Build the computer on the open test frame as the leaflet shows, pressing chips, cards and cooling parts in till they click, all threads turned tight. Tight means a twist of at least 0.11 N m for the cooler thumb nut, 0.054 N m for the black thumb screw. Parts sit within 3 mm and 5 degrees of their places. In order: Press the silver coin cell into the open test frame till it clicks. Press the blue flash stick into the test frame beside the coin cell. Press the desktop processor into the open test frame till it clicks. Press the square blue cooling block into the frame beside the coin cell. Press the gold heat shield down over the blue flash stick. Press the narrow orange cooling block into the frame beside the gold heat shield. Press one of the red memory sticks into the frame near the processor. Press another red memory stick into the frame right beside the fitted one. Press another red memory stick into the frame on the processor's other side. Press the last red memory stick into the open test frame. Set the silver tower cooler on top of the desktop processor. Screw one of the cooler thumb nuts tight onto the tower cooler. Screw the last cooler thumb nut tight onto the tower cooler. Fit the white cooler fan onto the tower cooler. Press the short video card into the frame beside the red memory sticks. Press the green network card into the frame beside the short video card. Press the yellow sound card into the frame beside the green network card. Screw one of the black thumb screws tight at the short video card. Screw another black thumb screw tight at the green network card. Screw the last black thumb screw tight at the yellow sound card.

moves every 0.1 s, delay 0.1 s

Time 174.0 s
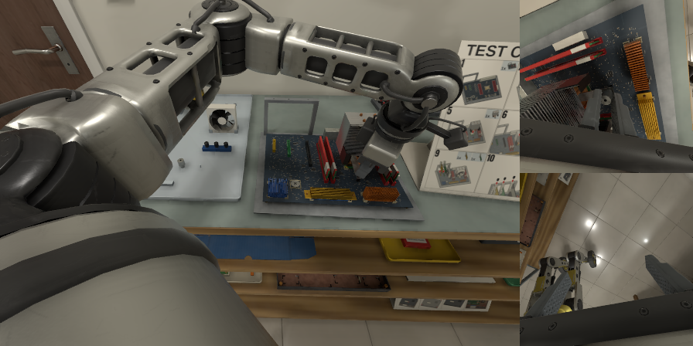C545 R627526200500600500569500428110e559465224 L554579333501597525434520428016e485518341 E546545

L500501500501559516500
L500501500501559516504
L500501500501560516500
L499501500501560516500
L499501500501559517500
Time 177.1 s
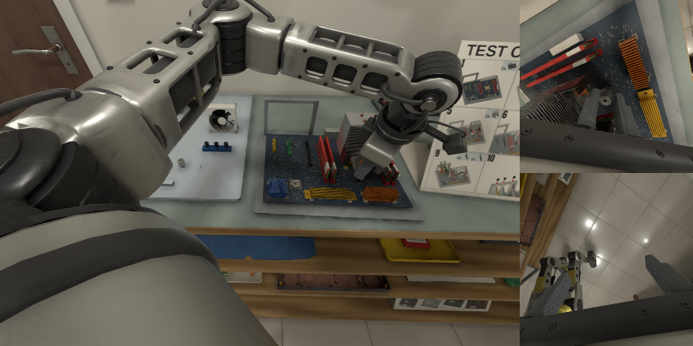C545 R627526200500600500569500428110e559465224 L554579333501597526444522420022e485518341 E546545

L500500500499440484500
L500500500499440484500
L500500500499441484500
L500500500499441484500e500500500
L500500500499441484500
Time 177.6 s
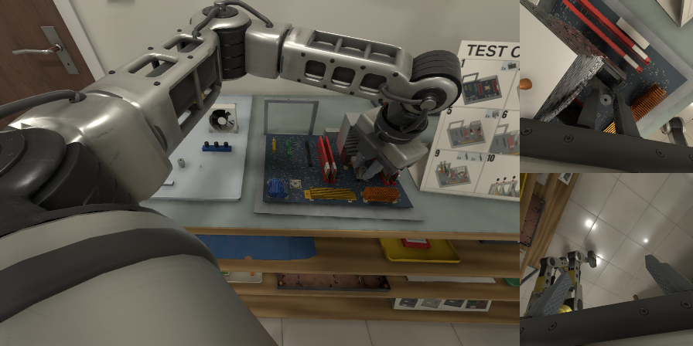C545 R627526200500600500569500428110e559465224 L554579333502597526541523411022e485520342 E546545

L500500500499441484500
L500500500499440485500
L500500500499440485500
L500500500500441484500
L500500500500441484500
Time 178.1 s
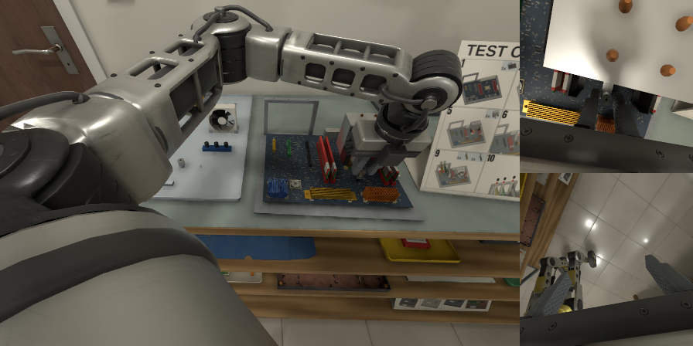C545 R627526200500600500569500428110e559465224 L554579333501597526600497507022e485522342 E546545

L500500500499440484500
L500500500499444485484e500502500
L500501500499465491500
L500500500500487497500
hold
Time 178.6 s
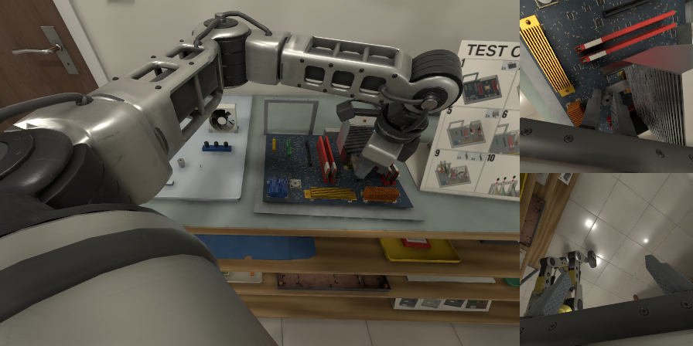C545 R627525200500600500569500428110e559465224 L554579333501597525557479579016e485524342 E546545

L500500500501500499500
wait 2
L500500500501524505500
L500500500501547512500
L500500500502557515500
L500501500502558515500
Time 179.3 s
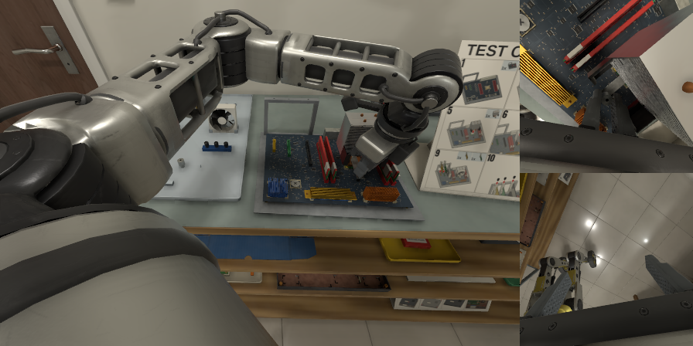C545 R627525200500600500569500428110e559465224 L554579333501597525587487548015e485523342 E546545

L500501500501559515500
L500501500500558515500e498493500
L499500500501558516500
L499500500501559517500
L499500500502559518500
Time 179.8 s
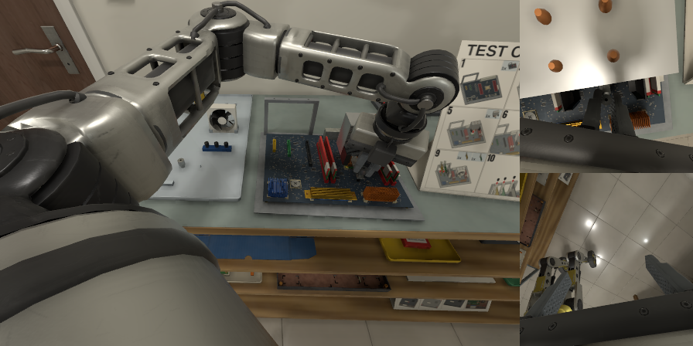C545 R627525200500600500569500428110e559465224 L554579333503597525584511447015e484521342 E546545

L499501500502559518500
L499501500502559518500
L499501500502559517500
L499501501502560517500e501494499
L500502501502560517500
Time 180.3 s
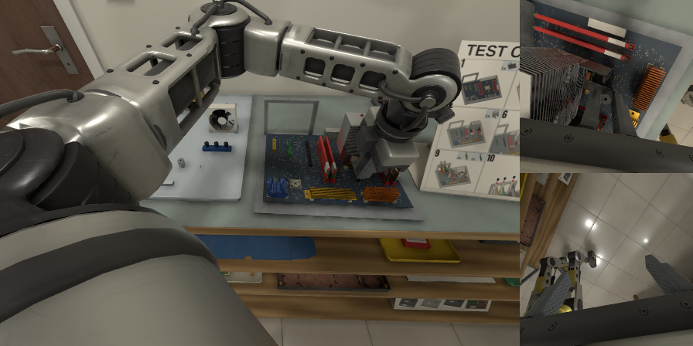C545 R627525200500600500569500428110e559465224 L554579333502597525490525404017e485519342 E546545

L500502501502559516500
L500502500502559516500
L500503500502560516500
L500503500502560515500
L500503501501559515500
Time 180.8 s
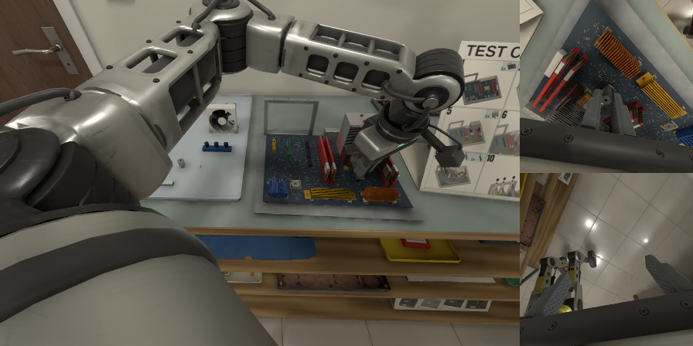C545 R627526200500600500569500428110e559465224 L554579333501597525411512456015e485517341 E546545

L499503501501559516500e500495499
L500502501501559516500
L500502501501555515500
L500502501501535510500
hold
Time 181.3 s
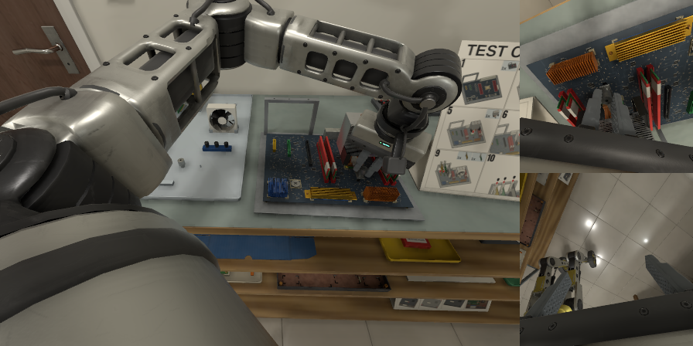C545 R627525200500600500569500428110e560465224 L554579333502597526421486560016e485516341 E546545

hold
L500502501500501502500
hold
hold
L500502501501501501510
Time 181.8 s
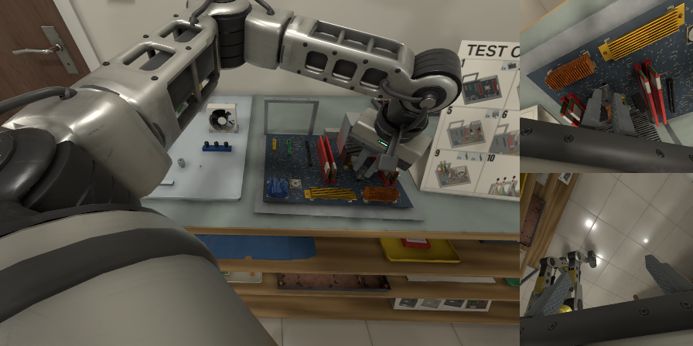C545 R627525200500600500569500428110e560465224 L554579333502597525425485565016e485516341 E546545

L500502501501500501508
hold
hold
hold
hold
L500495500
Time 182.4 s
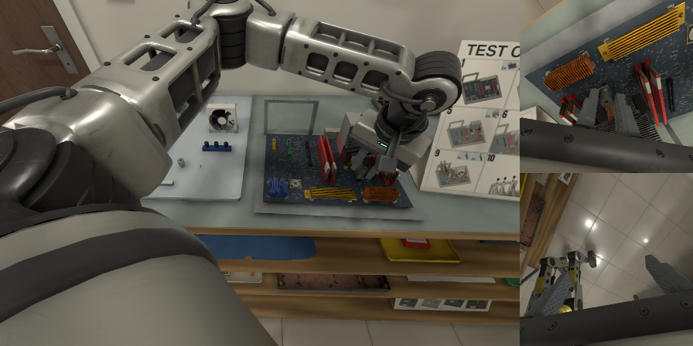C545 R627525200500600500569500428110e559465224 L554579333501597526425484565024e485516341 E546545

L500488500
L500477500
L500468500
L500460500
L499457500
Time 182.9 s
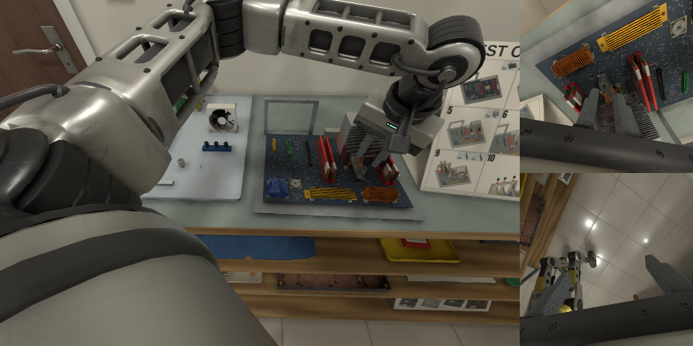C545 R627525200500600500569500428110e559465224 L554570333501597526425484564024e484512340 E546545

L491461501499495500500
L481470503498488499500
L466485505498479497500e471492505
L454500507498472497503e459499508
L446510508497467497500e453506508
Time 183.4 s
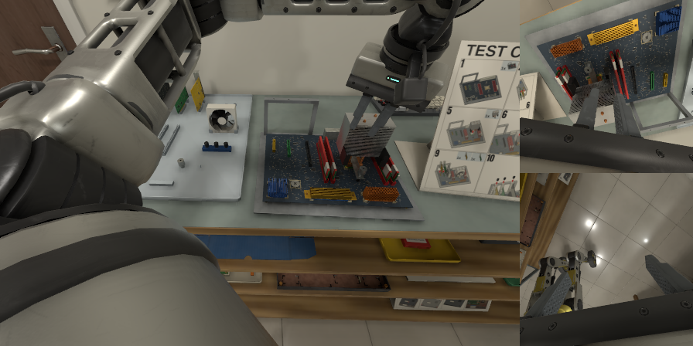C545 R627526200500600500569500428110e559465224 L543554335499597524412487547025e477505340 E546545

L444514508497464497500
L443515508498464497500
L442515508498464498500
L442515508499464499500
L443515508500464500500
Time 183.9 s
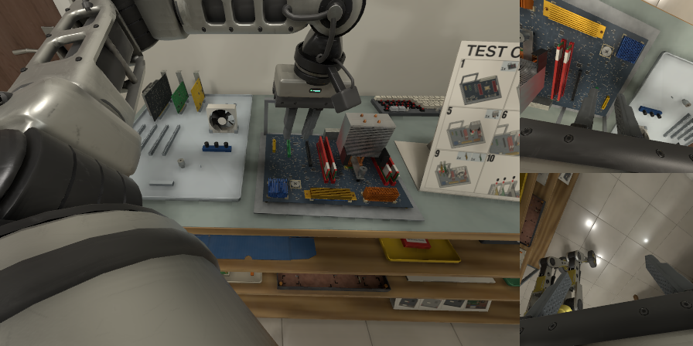C545 R627526200500600500569500428110e560465224 L513561339491598516401494484027e450511343 E546545

L443514508500464500500
L443514509501464500500
L443515509502464501500
L443515508502464502500
L443514508502464502500
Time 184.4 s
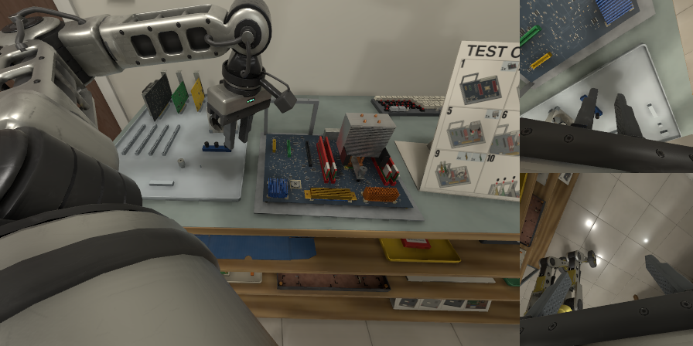C545 R627526200500600500569500428110e560465224 L483569344483598509432495427027e423523334 E546545

L444514508503465502500
L446514508504466503500e468522468
L450513507504469503500e474518470
L462509506503476503500e481509477
L474506504502484503500e488502485
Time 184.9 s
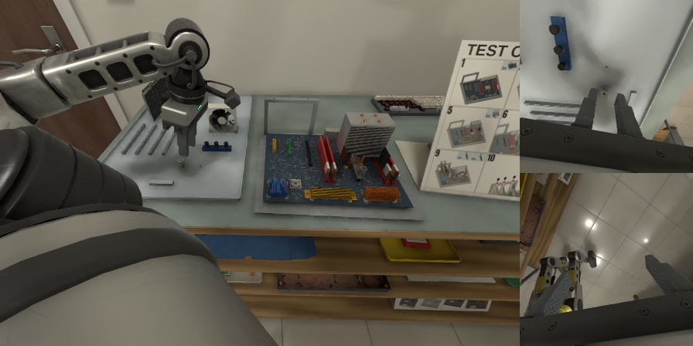C545 R627525200500600500569500428110e559465224 L455576348476597501487498401027e405534318 E546545

L488503502e494498493
L497501501501498500500
hold
hold
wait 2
L501500500
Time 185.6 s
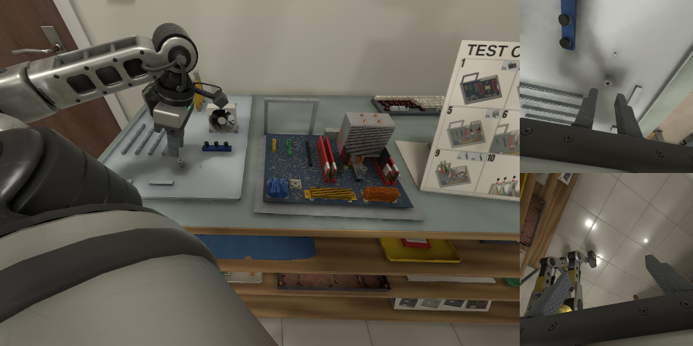C545 R627525200500600500569500428110e559465224 L450577348474597501497500400027e401534314 E546545

hold
hold
hold
L500505500
L500512500
L500518500
